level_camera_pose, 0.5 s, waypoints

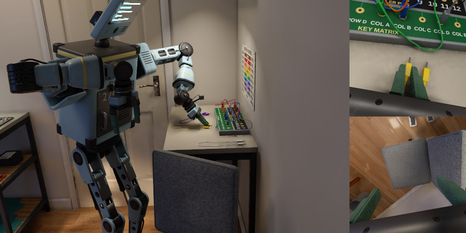R -202 391 1096, 0 100 0, 53 0 85, 110. L 144 622 1683, 64 76 -13, -19 0 -98, 11. Base. Camera 637, -2 32 95, 100 6 0
R449598524500600500553500585110 L536655671564576487481500402011 B500500500

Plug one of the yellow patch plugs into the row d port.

R450598524 L536644673564576488488495401000
